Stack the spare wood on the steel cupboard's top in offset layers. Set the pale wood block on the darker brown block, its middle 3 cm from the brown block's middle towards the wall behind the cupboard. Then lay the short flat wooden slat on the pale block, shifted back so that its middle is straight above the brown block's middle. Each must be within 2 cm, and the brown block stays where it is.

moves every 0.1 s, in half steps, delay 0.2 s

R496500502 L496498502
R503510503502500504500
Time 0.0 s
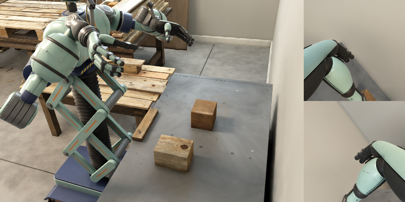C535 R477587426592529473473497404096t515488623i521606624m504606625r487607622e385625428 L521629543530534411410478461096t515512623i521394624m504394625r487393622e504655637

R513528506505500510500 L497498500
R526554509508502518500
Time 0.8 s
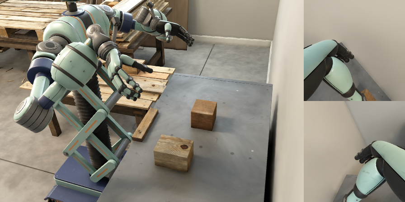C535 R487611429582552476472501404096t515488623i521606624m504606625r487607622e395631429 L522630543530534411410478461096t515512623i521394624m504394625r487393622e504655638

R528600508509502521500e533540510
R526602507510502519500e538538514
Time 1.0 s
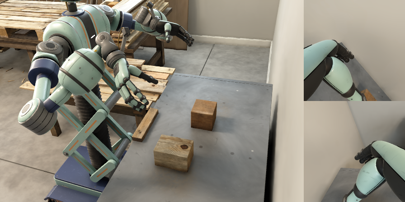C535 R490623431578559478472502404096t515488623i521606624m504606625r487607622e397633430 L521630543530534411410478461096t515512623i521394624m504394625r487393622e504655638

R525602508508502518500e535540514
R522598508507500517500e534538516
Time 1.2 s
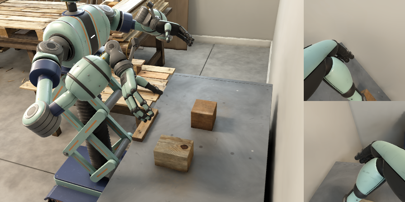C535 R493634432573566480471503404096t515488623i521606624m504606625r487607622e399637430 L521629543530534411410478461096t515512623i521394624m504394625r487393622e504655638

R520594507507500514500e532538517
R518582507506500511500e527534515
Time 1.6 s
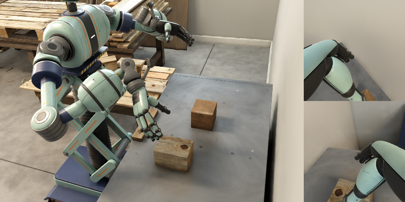C535 R498653433565574483470504405096t515488623i521606624m504606625r487607622e403644433 L521629543530534411410478461096t515512623i521394624m504394625r487393622e504655638

R500516503500500503500
hold
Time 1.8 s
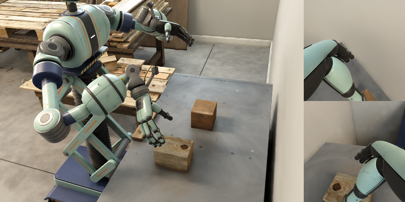C535 R499662433562577484469505405096t515488623i521606624m504606625r487607622e404646434 L522629543530534411410478461096t515512623i521394624m504394625r487393622e504655638

hold
hold
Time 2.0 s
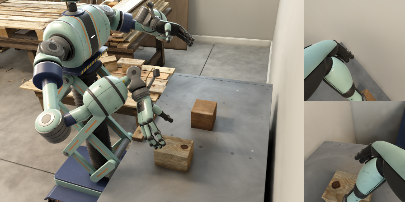C535 R499663433561577484469505405096t515488623i521606624m504606625r487607622e404648434 L522630543530534411410478461096t515512623i521394624m504394625r487393622e504655638

hold
hold
R496496502
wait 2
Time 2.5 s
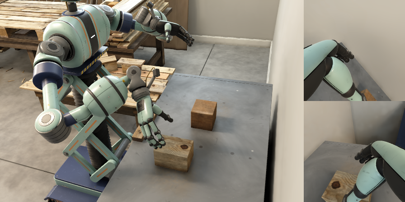C535 R499663433561577484469505405096t515488623i521606624m504606625r487607622e405647434 L522630543530534411410478461096t515512623i521394624m504394625r487393622e504655638

R500500500
R511516496
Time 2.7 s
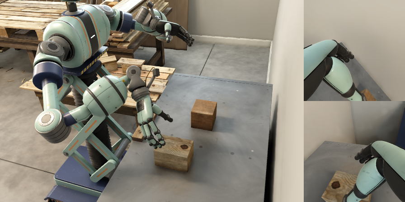C535 R499662434561577484469505405096t515488623i521606624m504606625r487607622e405647434 L521630543530534411410478461096t515512623i521394624m504394625r487393622e504655638

R524538494
R526556494
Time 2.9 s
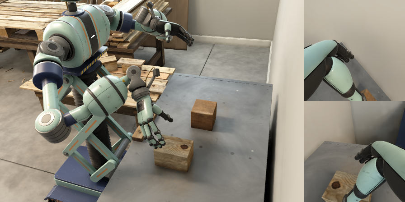C535 R500663433561577484469505405096t515488623i521606624m504606625r487607622e405647434 L521629543530534411410478461096t515512623i521394624m504394625r487393622e504655638

R524564494500502500500
R514554496
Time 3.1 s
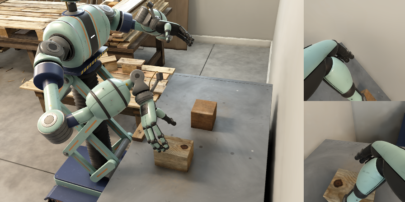C535 R503668433561577484469505405096t515488623i521606624m504606625r487607622e406649435 L521629543530534411410478461096t515512623i521394624m504394625r487393622e504655638

R504540498e515516510
R497520500
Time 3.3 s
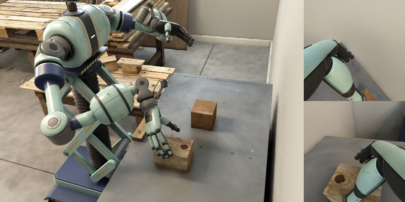C535 R505675432561578484468505405096t515488623i521606624m504606625r487607622e407652436 L522630543530534411410478461096t515512623i521394624m504394625r487393622e504655638

hold
hold
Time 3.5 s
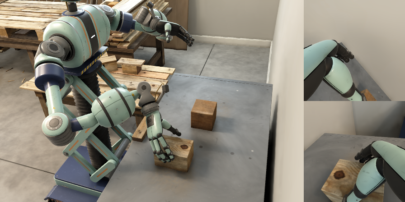C535 R506679432561577483468505405096t515488623i521606624m504606625r487607622e407654437 L521630543530534411410478461096t515512623i521394624m504394625r487393622e504655638

hold
Rt500503501i500497501m500497500r500497500
Rt500505501i500495501m500495500r500495500
Rm500495500r500495500
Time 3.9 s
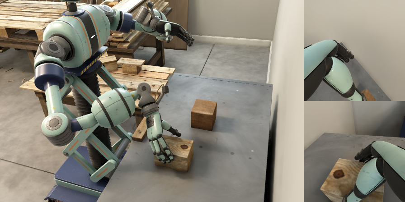C535 R506679432561577483468505405096t515488623i521606624m504606625r487607622e407654437 L522630543530534411410478461096t515512623i521394624m504394625r487393622e504655638

Rt500504500i500495500m500495500r500495500
Rt500506500i500495500m500495500r500495500
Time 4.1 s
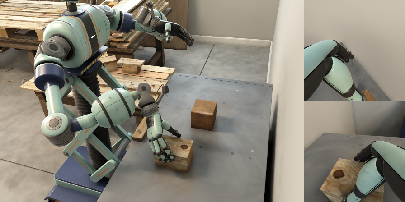C535 R506679432561577483468505405095t515492624i521601625m504603625r488603622e407654437 L521629543530534411410478461096t515512623i521394624m504394625r487393622e504655638

Rt500506500i500495500m500495500r500495500
Rt500501500i500499500m500495500r500495500
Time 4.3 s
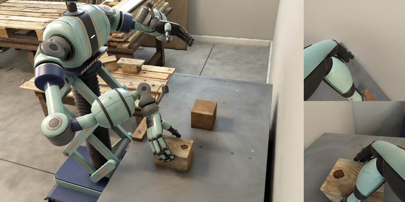C535 R506679432561577483468505405090t515494624i521598625m504600625r488600622e407654437 L521629543530534411410478461096t515512623i521394624m504394625r487393622e504655638

Rt500503500i500499500m500499500r500495500
Rt500517501i500492501m500497500r500498500
R499498502t501532500i500484501m500493500r500497500
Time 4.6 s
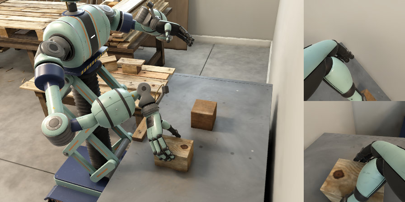C535 R506679432561577483468505405087t515495624i521597625m504596625r488595621e407654437 L521630543530534411410478461096t515512623i521394624m504394625r487393622e504655638

Rt502542498i499478501m500489500r500495501
R497498500r500494501
Rt502541496i499476500m500488499
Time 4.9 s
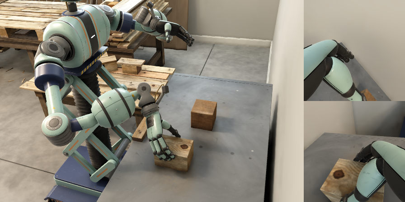C535 R506679432561577483468505405084t515498624i521596625m504596625r487596621e407654437 L521630543530534411410478461096t515512623i521394624m504394625r487393622e504655638

hold
hold
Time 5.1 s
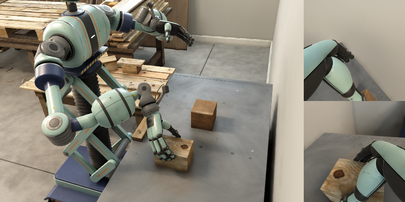C535 R506679432561577483468505405083t515498624i521596625m504596625r487596622e407654437 L521629543530534411410478461096t515512623i521394624m504394625r487393622e504655638

hold
R499476502
R502450507
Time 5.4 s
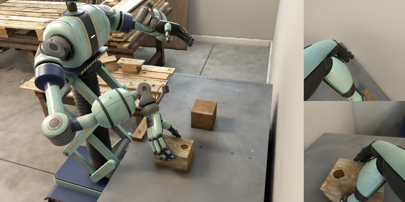C535 R506679432561577483468505405082t516498624i520595625m504596625r487595622e407654437 L522630543530534411410478461096t515512623i521394624m504394625r487393622e504655638

R513420519
R524406534e565476514
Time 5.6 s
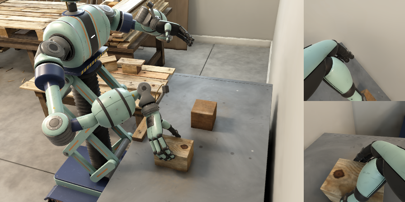C535 R506678432561578483468504405082t515499624i520596625m503596625r487595622e407653437 L522630543530534411410478461096t515512623i521394624m504394625r487393622e504655638

R536406550e587472525
R549418563e596476535
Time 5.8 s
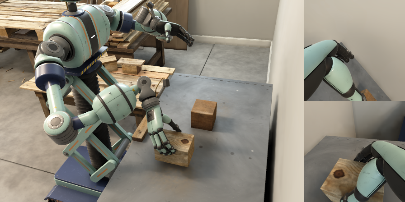C535 R507670433561578483468505405082t515499624i520596625m503596625r487596622e410652437 L522630542530535411410478461096t515512623i521394624m504394625r487393622e504655638

R556436572t500540496i500476500e604478548
R562446578e600472552
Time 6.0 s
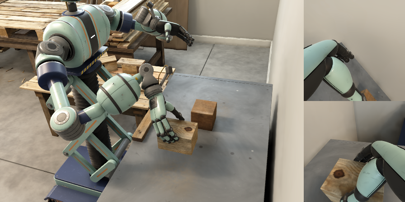C535 R511661438561577483468505405082t515499624i520596625m503596625r487596622e418648439 L521629543530534411410478461096t515512623i521394624m504394625r487393622e504655638

R564458582e595454553
R566466586e588442555
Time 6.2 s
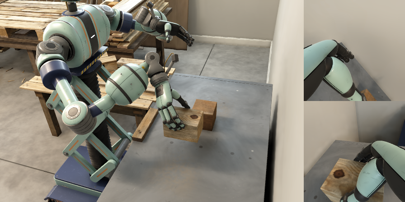C535 R517654445561578484468505405082t515499624i520596625m503596625r487596622e428646443 L522630543530534411410478461096t515512623i521394624m504394625r487393622e504655638

R566474586e584454565
R566484586e581470575
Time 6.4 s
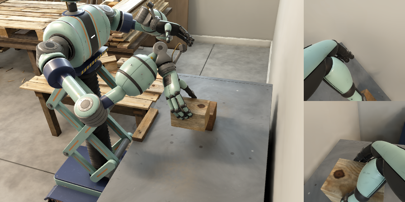C535 R523651451561578484468505405082t514499624i520596625m503596625r487596622e437641448 L522630543530535411410478461096t515512623i521394624m504394625r487393622e504655638

R563496580e571488580
R555502571e561492576
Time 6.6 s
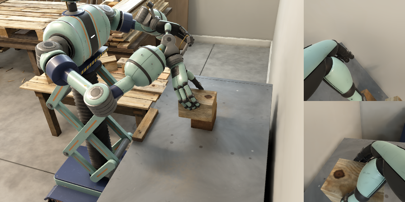C535 R532648462561577483468505405082t514499624i520596625m503596625r487596622e445636454 L522629543530534411410478461096t515512623i521394624m504394625r487393622e504655638

R539508552
R522512535
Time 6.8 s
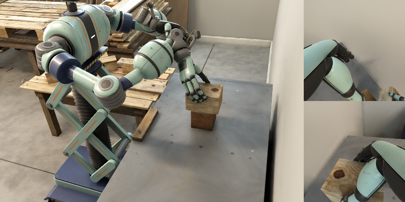C535 R540648471561578483468505405082t514499624i520596625m503596625r487596622e452634461 L522630543530535411410478461096t515512623i521394624m504394625r487393622e504655638

R508508518
hold
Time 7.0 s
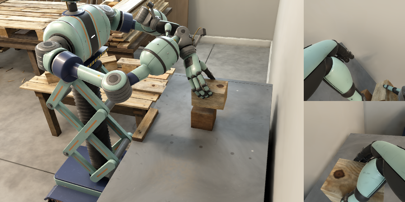C535 R545649477561578484468505405082t514499624i520596625m503596625r487596622e457633467 L522630543530535411410478461096t515512623i521394624m504394625r487393622e504655638

hold
hold
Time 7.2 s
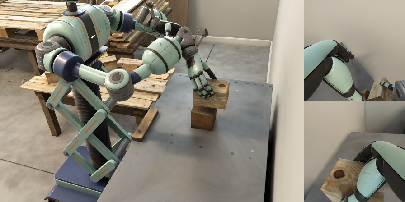C535 R547650479561578484468505405082t514499624i520596625m503596625r487596622e458634470 L522630543530534411410478461096t515512623i521394624m504394625r487393622e504655638

hold
hold
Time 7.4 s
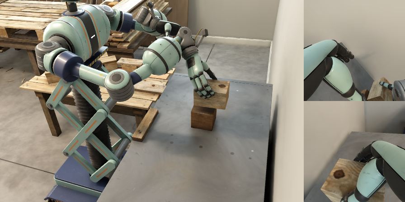C535 R547650479561577484468505405082t514499624i520596625m503596625r487596622e458634470 L522630543530534411410478461096t515512623i521394624m504394625r487393622e504655638

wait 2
R496508502
R497522503
R499528504
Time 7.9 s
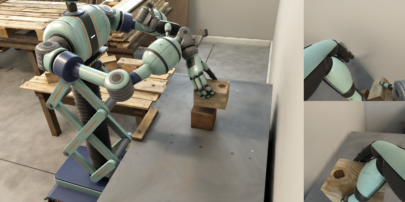C535 R546650479561577484468505405082t514499624i520596625m503596625r487596622e458634470 L522630543530534411410478461096t515512623i521394624m504394625r487393622e504655638

R497524503
R496516502t503541496m501487500r501495500
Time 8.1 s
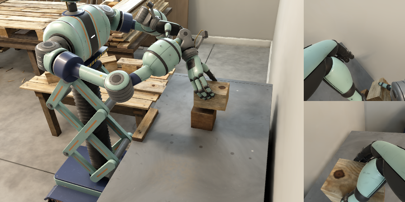C535 R547653479561577484468505405082t514499624i520596625m503596625r487596622e458635470 L522630543530534411410478461096t515512623i521394624m504394625r487393622e504655638

R496510502
R496504502
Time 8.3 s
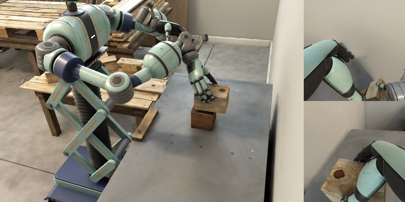C535 R547656479561578484468505405082t514499624i520596625m503596625r487596622e458637470 L522630543530534411410478461096t515512623i521394624m504394625r487393622e504655638

hold
hold
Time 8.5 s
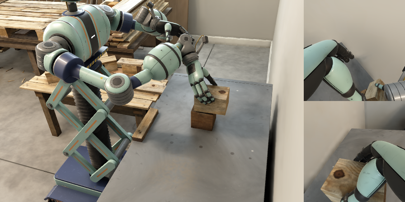C535 R547658479561577484468505405082t514499624i520596625m504596625r487596622e457638470 L522630543530534411410478461096t515512623i521394624m504394625r487393622e504655638

hold
Rt501521500i500488501m500494500r500497500
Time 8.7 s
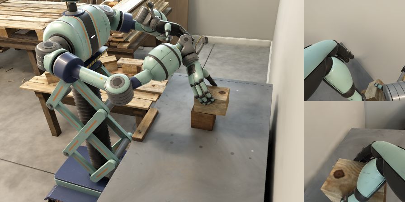C535 R547658479561577484468505405082t514499624i521596625m504596625r487596621e457638470 L522630543530534411410478461096t515512623i521394624m504394625r487393622e504655638

Rt499500500i500499500m500499500r500500501
R496494502t500499500i500501500m500501500r500501500
R496490502
R493480502t501501500i500501500m500501500r500501500
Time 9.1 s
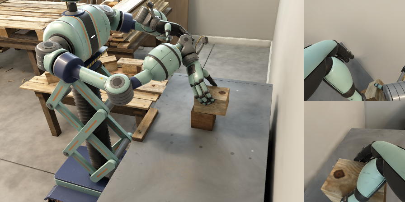C535 R547658479561577484468505405085t514497624i521597625m504597625r487597622e457638470 L522630543530534411410478461096t515512623i521394624m504394625r487393622e504655638

R489466501t501500500i500501500m500501500r500502500
R483446498t500496500i500504500m500505500r500505500e504468498
